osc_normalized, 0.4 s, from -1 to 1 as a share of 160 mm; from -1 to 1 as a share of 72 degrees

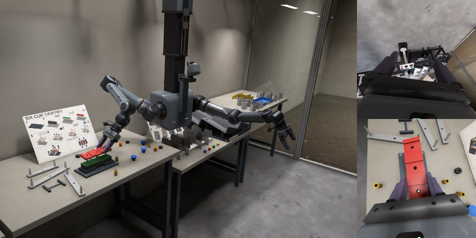R 106 -669 965, -6 -66 -75, -98 -12 18, 50. L 807 307 978, 43 37 -83, -9 93 36, 94. Base. Camera 1464 -1425 1658, -67 68 -31, 70 71 5

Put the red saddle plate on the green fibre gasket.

[-0.001, -0.002, -0.044, 0.000, 0.000, 0.000, 0.15, 0.000, 0.000, 0.000, 0.000, 0.000, 0.000, -1.00, 0.000, 0.000, 0.000]
